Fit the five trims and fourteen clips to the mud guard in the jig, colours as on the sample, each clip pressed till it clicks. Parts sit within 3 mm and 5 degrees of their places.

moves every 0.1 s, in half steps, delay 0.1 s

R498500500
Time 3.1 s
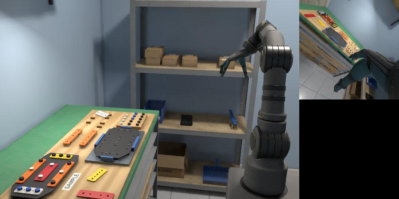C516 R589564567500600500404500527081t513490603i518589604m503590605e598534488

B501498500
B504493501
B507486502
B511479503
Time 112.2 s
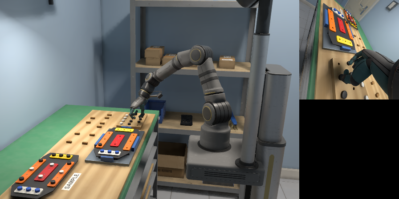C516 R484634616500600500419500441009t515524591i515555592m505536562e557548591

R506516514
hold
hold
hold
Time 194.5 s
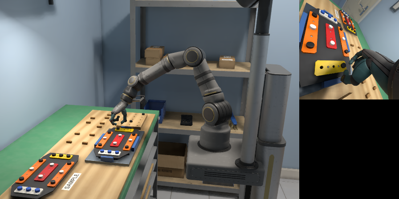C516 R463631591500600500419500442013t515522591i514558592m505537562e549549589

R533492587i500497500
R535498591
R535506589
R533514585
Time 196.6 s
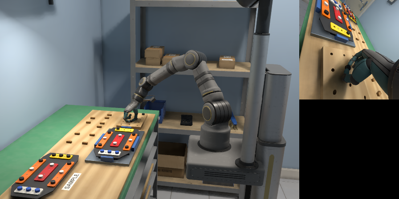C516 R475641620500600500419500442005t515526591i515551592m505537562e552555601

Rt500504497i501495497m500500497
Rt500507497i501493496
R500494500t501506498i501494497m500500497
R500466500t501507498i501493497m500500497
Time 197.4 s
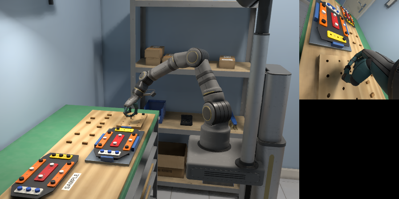C516 R475631616500600500419500442005t515526590i515550592m505537556e553552597

R506484390m500500498
R506494390
R507502396
R505508410i500492496m500501498
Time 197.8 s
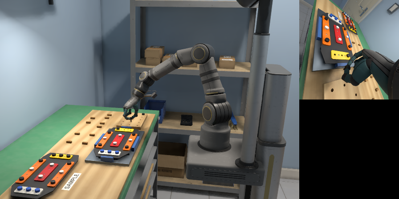C516 R476628596500600500419500442004t515526590i517549592m505537554e557545585

R504512428
R503514458
R501514482
R500510496
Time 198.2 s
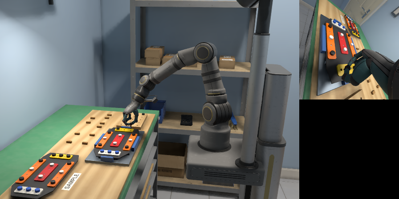C516 R477631585500600500419500442005t515526591i515549592m505538553e559543579

hold
hold
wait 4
R500502502
R500506502498500502500
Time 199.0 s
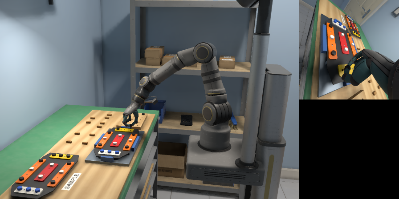C516 R477632584500600500419500442005t515526591i515549592m505538553e559543580

R500510500498500504500
R498512500
R498512500
R498514500
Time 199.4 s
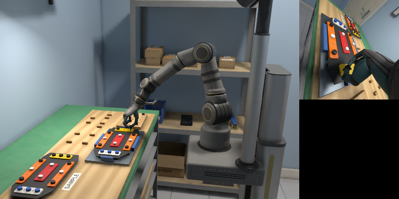C516 R477633584498600499419498442005t515526591i515549592m505538553e558543581

R500514500
R500512500
R500508502
hold
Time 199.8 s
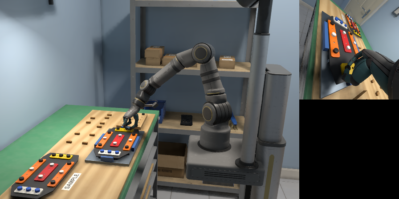C516 R477636584498600499419498442005t515526591i515549592m505538553e558544582

hold
R500502500
hold
R500500500
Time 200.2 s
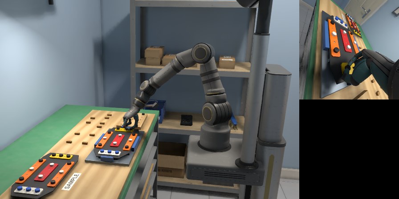C516 R477636584498600499419498442005t515526591i515549592m505538553e557544582

Rt500505498i501495497
Rt500501500i500499500
Rt500499500i500501500
Rt500498500i500502500
Rt500497500i500502500
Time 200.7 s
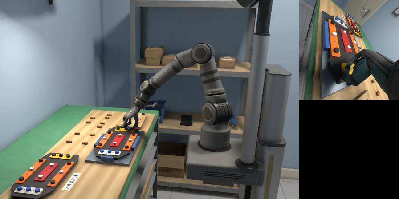C516 R477636584498600499419498442006t515525591i515550593m505538553e557544582

Rt500497500i500503500
Ri499504500m500500502
Rt500501500i499503499m500499505
R498496500i500502499m500498506
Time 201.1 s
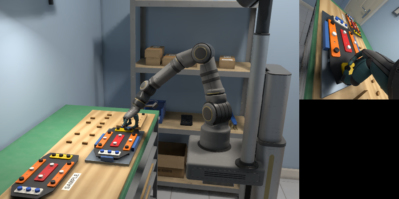C516 R477636584498600499419498442011t514522591i515554592m505538553e557544582

R498490502m500499506
R500484502t500504500i500495500m500500506
R500486502t500505500i500495500m500501504
Ri500495500
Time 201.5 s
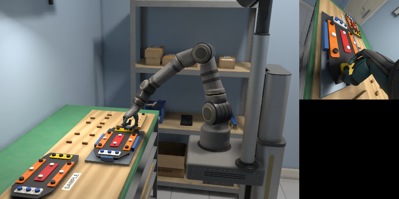C516 R477635584498600499419498442008t514524591i515554592m505536560e558544582

Ri501495500
R498502500i501495500
Rt500501500i501495500
R500506500t500503500i500495500
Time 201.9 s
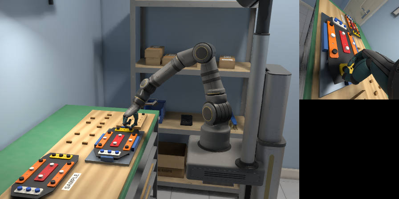C516 R477634584498600499419498442001t514528591i516548592m505537562e558543581

R500510502t500504500i500496500
R500514502t500504499i500497499
R500516502t500504500
R500520500t500503500
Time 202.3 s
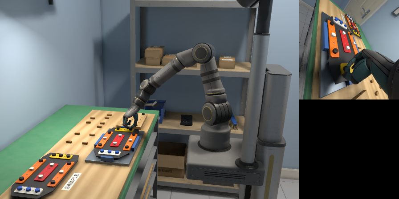C516 R477635584498600499419498442000t514532590i516543591m505537563e558544582

R500524500
R500526500t501502501
hold
hold
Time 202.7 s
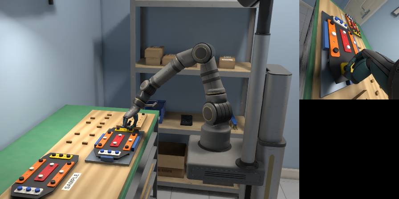C516 R477636585497600499419497442000t514534589i516543590m505537563e557544583

R500504500t501496502i499505502
R500486502t501489502i498513502
R503476518t501485503i498516502
R507472542t500488501
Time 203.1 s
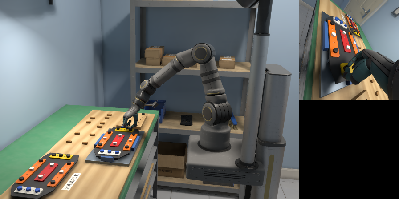C516 R477635585498600499419498442003t515528590i515551591m505537563e558544582

R514476574t500497500i500503500
R519482597500500498500t500502499i500498500
R522488611i500497500
R522492617
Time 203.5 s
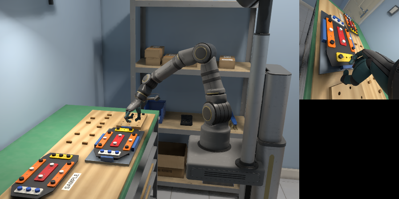C516 R480630598498600499419498442012t515523590i514557591m505537563e559544583

R524498619e500524558
R524500621
R524504621502500498500
R524508619
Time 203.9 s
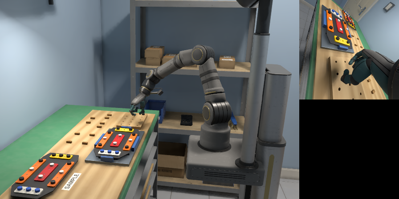C516 R484630620499600499419498442010t515524590i514556592m505537563e559548593

R522512615
R522516609
R517520594
R514524572
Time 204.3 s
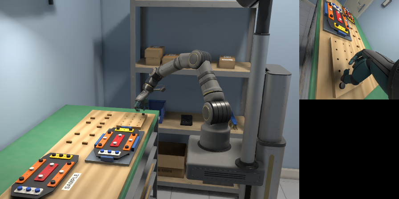C516 R489632641500600499419499441010t515524590i514556592m505537563e557555604

R507522542
R503518518
hold
hold
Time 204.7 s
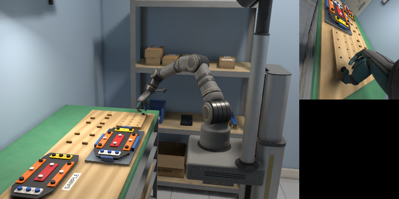C516 R490636648500600500419500442010t515524590i514556592m505537563e556561610

hold
hold
R498514498
R498528500
R500528500
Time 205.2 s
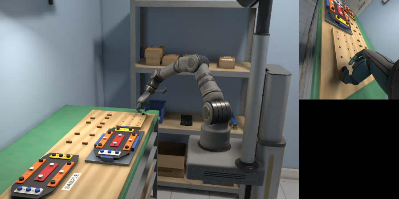C516 R490638648500600500419500442010t515524590i514556592m505537563e556561610

R500516500i500497500
Rt500503500i501495500
R498502500
Rt500503500i501495500
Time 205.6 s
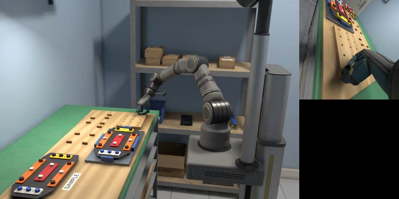C516 R490641648500600500419500442007t515525590i515552592m505537563e556563611

Rt499501500i500495500
Rt500500499i500498499m500500499
R500502500t500504498i500496497m500500497
Rt501507497i501494496
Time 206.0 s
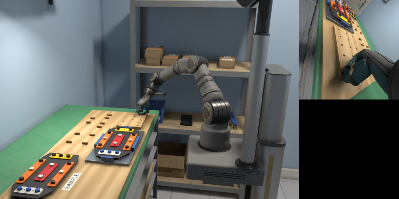C516 R490641648500600500419500442006t515525590i515550592m505537562e556563611

Rm500500497
Rt501508497i501493497m500500497
R500482500
R500450500m500500497
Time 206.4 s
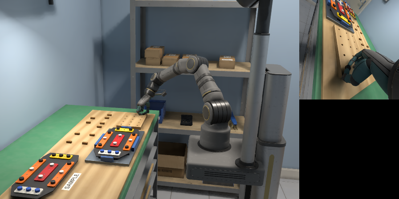C516 R490641648500600500419500442005t515526590i515550591m505537558e556563611

R493434480
R482446445
R471466413m500500498
R467480399
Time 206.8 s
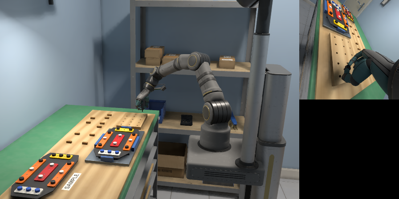C516 R488631642500600500419500442005t515526590i515550592m505537556e557558607

R465488395
R465492395m500501498
R465494395
R467496395
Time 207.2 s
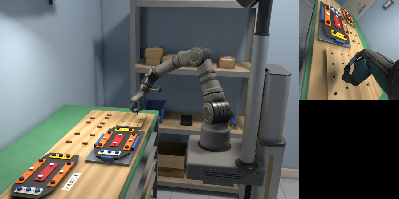C516 R482629623500600500419500442005t515526590i515550592m505538553e557551597

R467498393
R467500395
R467502395
R467504399
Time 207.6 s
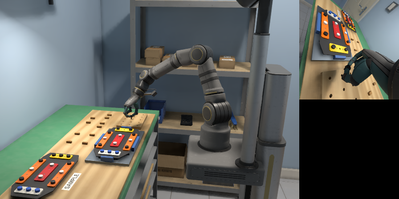C516 R476629604500600500419500442005t515526590i515550592m505538553e556547589

R469506409
R474508423
R482510445500500500500
R491514470
